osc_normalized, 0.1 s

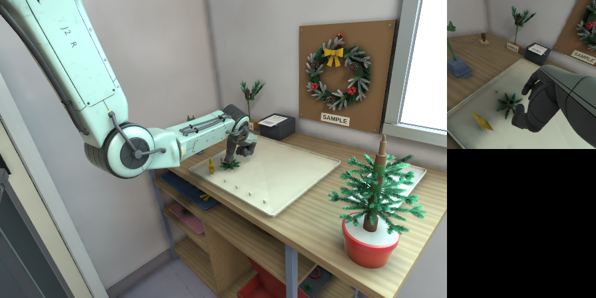R 528 261 49, -14 35 -93, 93 36 0, 15, tips 22 32 129, 23 80 131, 8 52 89, -13 49 79. Camera 73 -480 521, 44 78 -44, 84 -54 -12

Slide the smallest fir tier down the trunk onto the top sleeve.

[-0.005, 0.016, -0.015, 0.000, 0.000, 0.000, 0.74, 0.000, 0.000, 0.000, 0.000, 0.000, 0.000, 0.000, 0.000, 0.000, 0.000, 0.000, 0.000]
